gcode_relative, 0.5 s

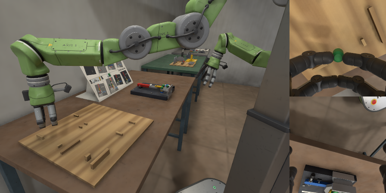R 371 -96 111, 15 31 -94, -91 42 0, 126, tips 18 -74 147, 18 74 147, -18 74 147, -18 -74 147. L 238 734 81, 0 1 -100, -99 -11 0, 10, tips 18 13 130, 18 -13 130, -18 -6 130, -18 6 130. Base. Camera -330 617 391, 84 -38 -39, -40 -91 1

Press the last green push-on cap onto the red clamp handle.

T1 G91 G1 X-0.2 Y-0.3 Z0.0
T2 G91 G1 X42.6 Y-78.5 Z13.9 A-0.2 B0.0 C-11.3 S0.0
